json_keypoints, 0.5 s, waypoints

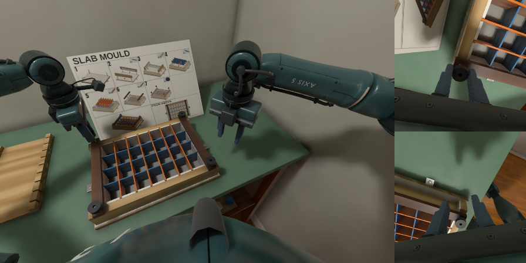R 432 -70 135, 0 0 -100, -48 -88 0, 40. L 440 349 110, 1 -1 -100, -85 -52 0, 26. Base. Head 3 46. Camera 110 4 479, 70 3 -72, 5 -100 0
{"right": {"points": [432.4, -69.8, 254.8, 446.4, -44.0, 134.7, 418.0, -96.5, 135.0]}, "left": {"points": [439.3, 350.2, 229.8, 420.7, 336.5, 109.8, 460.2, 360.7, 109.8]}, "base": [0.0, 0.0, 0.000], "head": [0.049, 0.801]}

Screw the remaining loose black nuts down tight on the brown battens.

{"right": {"points": [402.3, -45.2, 249.9, 393.4, -16.4, 129.9, 410.1, -73.8, 129.8]}, "left": {"points": [439.3, 350.1, 229.9, 431.8, 343.3, 109.9, 448.9, 353.8, 109.9]}, "head": [0.051, 0.801]}
